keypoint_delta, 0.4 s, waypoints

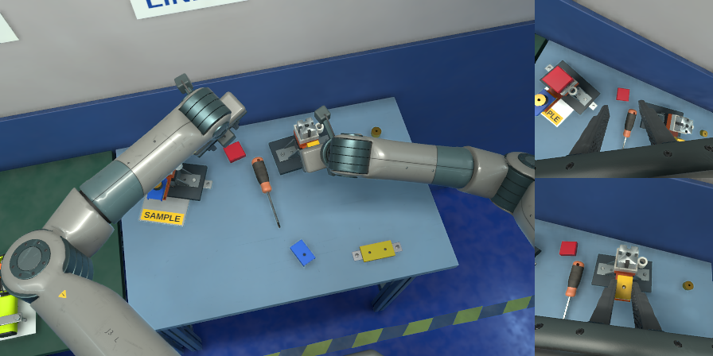R 85 1011 554, -16 85 51, 95 0 31, 27. L -124 929 551, 0 92 39, 73 -26 63, 56. Base. Camera 1123, -3 90 43, 100 3 0

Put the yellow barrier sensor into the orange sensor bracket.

R500512500506500502494501498 L500500500 B500500500
